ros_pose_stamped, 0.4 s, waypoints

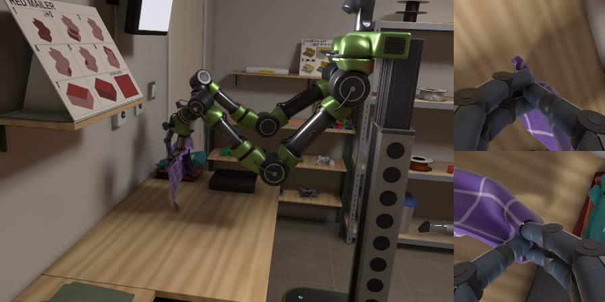R 692 13 273, 30 0 -96, 42 -90 13, 0, tips 0 -8 145, 12 2 146, -12 2 146. L 689 239 250, 26 1 -97, 83 -52 22, 0, tips 0 3 144, 12 -6 148, -12 0 144. Base. Camera 238 1663 678, 16 -95 -27, -98 -18 4
right_pose: {position: {x: 0.6924, y: 0.0134, z: 0.2727}, orientation: {x: 0.963, y: 0.223, z: 0.146, w: 0.032}}
right_gripper: {position: 0.0000}
right_thumb: {thumb_x: 0.0000, thumb_y: -0.0080, thumb_z: 0.1446}
right_index: {index_x: 0.0115, index_y: 0.0018, index_z: 0.1455}
right_middle: {middle_x: -0.0115, middle_y: 0.0020, middle_z: 0.1460}
left_pose: {position: {x: 0.6887, y: 0.2385, z: 0.2499}, orientation: {x: 0.863, y: 0.488, z: 0.115, w: 0.061}}
left_gripper: {position: 0.0000}
left_thumb: {thumb_x: 0.0000, thumb_y: 0.0034, thumb_z: 0.1443}
left_index: {index_x: 0.0115, index_y: -0.0061, index_z: 0.1482}
left_middle: {middle_x: -0.0115, middle_y: 0.0004, middle_z: 0.1443}
base: {forward: 0.0000, left: 0.0000, turn_left: 0.000}

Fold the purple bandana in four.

right_pose: {position: {x: 0.6860, y: 0.0235, z: 0.2453}, orientation: {x: 0.975, y: 0.176, z: 0.136, w: 0.024}}
right_gripper: {position: 0.0002}
right_thumb: {thumb_x: 0.0000, thumb_y: 0.0133, thumb_z: 0.1327}
right_index: {index_x: 0.0115, index_y: -0.0127, index_z: 0.1377}
right_middle: {middle_x: -0.0115, middle_y: -0.0144, middle_z: 0.1375}
left_pose: {position: {x: 0.6834, y: 0.2497, z: 0.2412}, orientation: {x: 0.863, y: 0.488, z: 0.116, w: 0.061}}
left_thumb: {thumb_x: 0.0000, thumb_y: -0.0175, thumb_z: 0.1321}
left_index: {index_x: 0.0115, index_y: 0.0147, index_z: 0.1374}
left_middle: {middle_x: -0.0115, middle_y: 0.0126, middle_z: 0.1375}
base: {forward: 0.0000, left: 0.0001, turn_left: 0.000}
